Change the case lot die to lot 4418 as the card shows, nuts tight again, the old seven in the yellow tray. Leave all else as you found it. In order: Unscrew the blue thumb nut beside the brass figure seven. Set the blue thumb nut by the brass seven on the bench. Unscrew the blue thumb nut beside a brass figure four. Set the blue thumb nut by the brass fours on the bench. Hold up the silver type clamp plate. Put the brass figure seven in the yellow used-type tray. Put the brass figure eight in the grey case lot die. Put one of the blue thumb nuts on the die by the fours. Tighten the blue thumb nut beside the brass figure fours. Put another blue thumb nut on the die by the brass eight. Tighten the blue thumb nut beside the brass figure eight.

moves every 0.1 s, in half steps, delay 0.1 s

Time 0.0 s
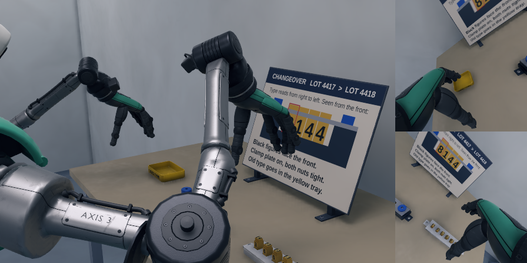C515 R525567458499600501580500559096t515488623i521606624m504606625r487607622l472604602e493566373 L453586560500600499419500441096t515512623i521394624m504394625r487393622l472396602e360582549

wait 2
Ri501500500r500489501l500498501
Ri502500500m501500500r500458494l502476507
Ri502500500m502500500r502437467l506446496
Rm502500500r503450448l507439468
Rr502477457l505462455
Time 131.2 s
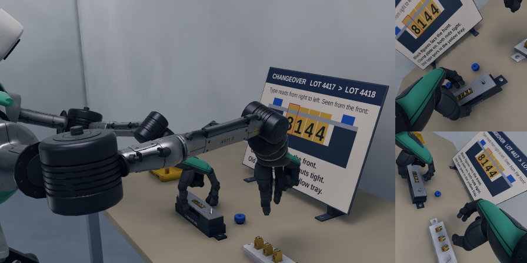C515 R532597466500600500537500593039t515520624i524574625m506574625r490540566l479539560e460547389 L496613508500600500413500452050t515486624i524420626m506421625r490460564l478461558e419578561

L500494500r500500502l501500501
L500488500
L498480500
L498474500
L497460503
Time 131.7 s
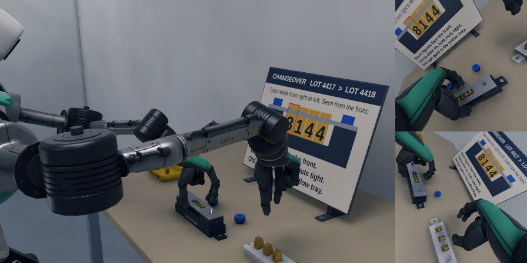C515 R532597466500600500537500593039t515520624i524574625m506574625r490540566l479539560e460547389 L496611508500600500413500452050t515486624i523420626m506421625r490460566l479461559e419577561

L491438510
R496500507 L474430533e493466539
R493504521 L445440567e472448586
R486508542 L422456597e446448615
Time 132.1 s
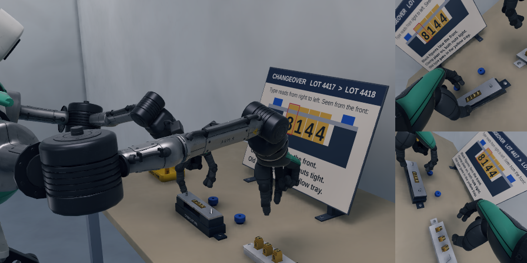C515 R532597466500600500537500593039t515520624i524574625m506574625r490540566l479539560e460547389 L494600511500600500412500452050t515486624i523420626m506421625r490460566l479461559e419573564

R480510561 L410468610e425470618
R475512578 L406474611e411490607
R470518592 L406478611e399498596
R468526599 L408476610e389498587
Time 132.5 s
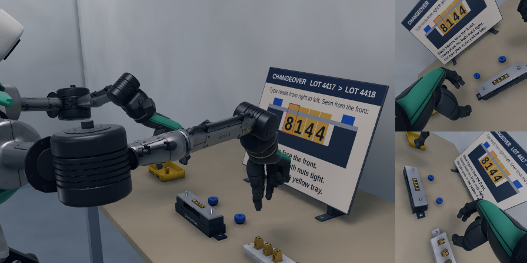C515 R528599477500600499537501593039t515520624i524574625m506574625r490540566l479539560e464546393 L478593531501600500413501452050t515486624i523420626m506421625r490460566l479461559e406566587

R466534601 L408478610e379494578
R471542588 L408478610
R478540567 L408478612
R486534544 L417480602500502502500
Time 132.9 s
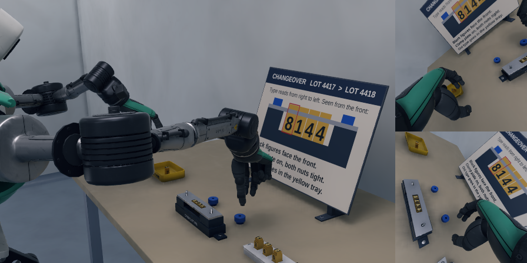C515 R522606497500600499537501593039t515520624i524574625m506574625r490540566l479539560e470544403 L460588553501600500412501452050t515486624i523420626m506421625r490460566l479461559e383565603

R492524527 L432482581
R494514515 L452486556
L469490538
L482496525
